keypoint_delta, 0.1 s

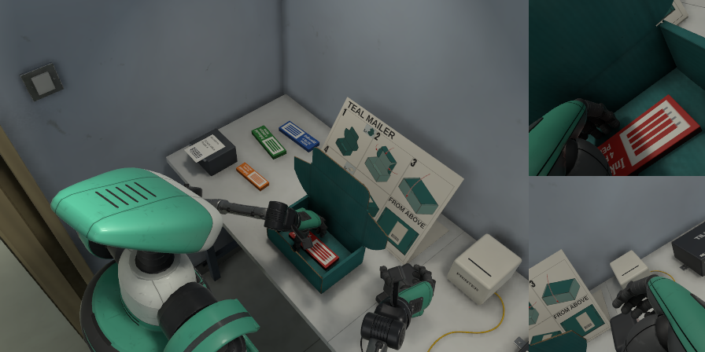R 258 931 533, -11 50 86, 99 15 4, 60, tips 15 9 125, 21 84 126, 4 84 125, -12 85 122, -28 87 110. L 77 1161 771, 0 100 0, -79 0 -61, 75, tips 15 -2 124, 22 -91 125, 4 -92 126, -12 -91 122, -28 -93 108. Base. Camera 2030, -3 75 66, 100 5 0

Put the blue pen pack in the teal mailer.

R500500500496499500504501500t500500500i500500500m500500500r500500500 L499490500497501497504501502t500500500i500500500m500500500r500500500l500501501
